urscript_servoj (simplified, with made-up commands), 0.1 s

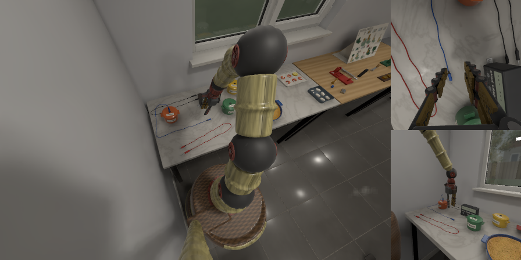R joints 20 18 17 108 23 30 61, 568 -139 133, 19 14 -97, 97 -19 16, 38. Torso joints 272. Camera 38 163 887, 46 -20 -86, -39 -92 0
servoj([0.3523, 0.3226, 0.2954, 1.8908, 0.3995, 0.5282, 1.0653])
rq_move(181)
set_torso([0.272])

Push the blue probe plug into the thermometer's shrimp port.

servoj([0.3187, 0.4336, 0.2719, 1.8239, 0.0641, 0.5831, 1.2762])
